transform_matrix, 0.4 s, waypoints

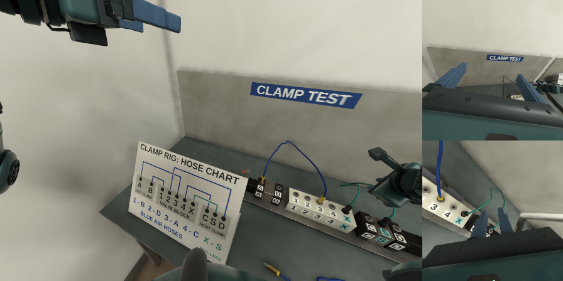R 339 -538 218, 49 -47 -73, 25 -72 64, 24. L 441 66 601, 67 -72 -18, -74 -68 -3, 110. Base. Camera 117 -8 580, 81 -7 -58, -9 -100 0
right matrix: 0.832 0.254 0.494 0.339 0.502 -0.724 -0.473 -0.538 0.238 0.641 -0.730 0.218; gripper: 0.024
left matrix: 0.102 -0.735 0.670 0.441 -0.152 -0.677 -0.720 0.066 0.983 -0.028 -0.181 0.601; gripper: 0.110
base: 0.000 0.000 0.000

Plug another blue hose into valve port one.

right matrix: 0.740 0.651 0.171 0.318 0.570 -0.471 -0.673 -0.592 -0.358 0.595 -0.720 0.227
left matrix: 0.102 -0.736 0.670 0.441 -0.152 -0.677 -0.720 0.066 0.983 -0.028 -0.181 0.602
